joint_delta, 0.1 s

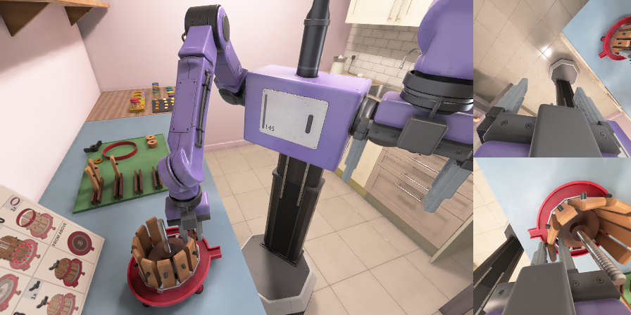R joints 139 -11 20 96 5 -49 -8, 495 -67 999, 0 0 -100, 76 -65 0, 25. L joints 152 61 60 113 -7 -130 96, 389 260 1267, 0 0 -100, 0 -100 0, 94. Torso joints 829. Base. Camera 710 216 1468, -68 -48 -56, -59 81 2

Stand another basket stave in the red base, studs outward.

R500500500500500501500500 L500500500500500500500500 B500500500
